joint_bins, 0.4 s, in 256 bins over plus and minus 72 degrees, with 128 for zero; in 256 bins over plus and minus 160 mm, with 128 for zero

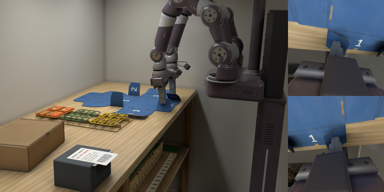R joints -16 19 30 114 18 22 -1, 332 -82 48, -11 9 -99, -1 -100 -9, 0. L joints -12 18 33 113 18 23 -5, 334 104 47, -11 -10 -99, 2 -99 10, 0. Torso joints 670. Base. Camera -68 1620 447, 30 -92 -23, -95 -32 2

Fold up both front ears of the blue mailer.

121 132 132 129 133 110 129 1 121 131 134 129 136 110 127 0 128 128 128 128
